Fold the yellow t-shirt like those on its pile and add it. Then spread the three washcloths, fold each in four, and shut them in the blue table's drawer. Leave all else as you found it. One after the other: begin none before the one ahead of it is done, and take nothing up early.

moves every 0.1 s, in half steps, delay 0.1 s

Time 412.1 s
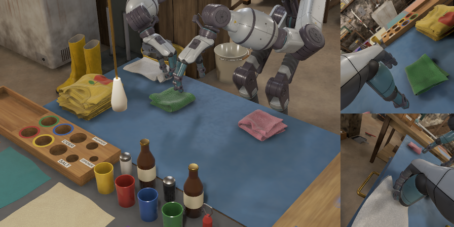C533 R490741700504600496575494434002t522549651i529573654m505572653e475699827 L512719641500600500571500570110t521507653i530377655m506377654e629710695

R484460514492500492500
R480460518490500490500
R475464523490500488500e489498530
R473468525492500488500
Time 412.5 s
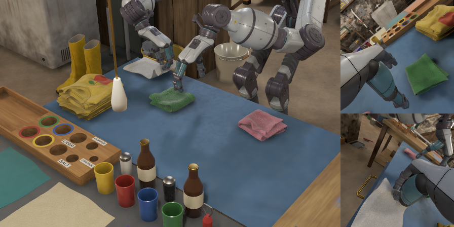C533 R487733702510599491575486435002t522550651i530573654m506572653e473699831 L512719641500600500571500570110t521507653i530377655m506377654e629710695

R467472527492500490500
R467480529490500490500
R465486531490500488500
R465492533490500488500
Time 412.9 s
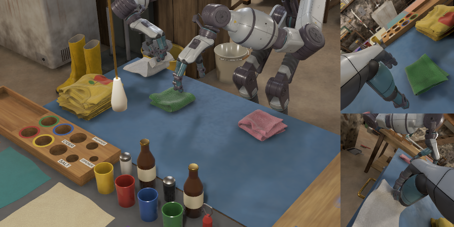C533 R480727709519597483573475437002t522550651i530573654m506572653e471701839 L512719641500600500571500570110t521507653i530377655m506377654e630710695

R463498533490500490500e493514534
R463504533490500490500e495516532
R465512531490500488500e497518530
R465522531490500488500
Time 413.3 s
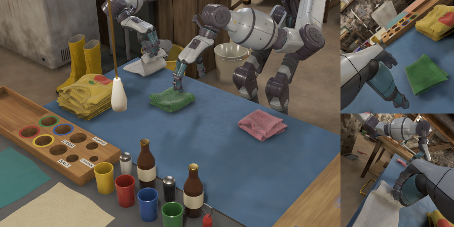C533 R474726715526594477571465439001t522550651i530573654m506572653e470703845 L512719641500600500571500570110t521507653i530377655m506377654e629710695

R469532527490500488500
R473536523488500488500
R480538518490500488500
R484538514492500490500
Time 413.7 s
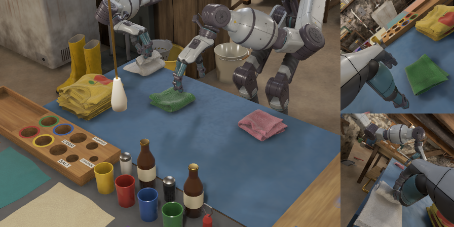C533 R467733721535588469566453442001t521550651i530573654m506572654e471711851 L512719641500600500571500570110t521507653i530377655m506377654e629710695

R490532508492500492500
R494524506
R498514502498500498500
hold
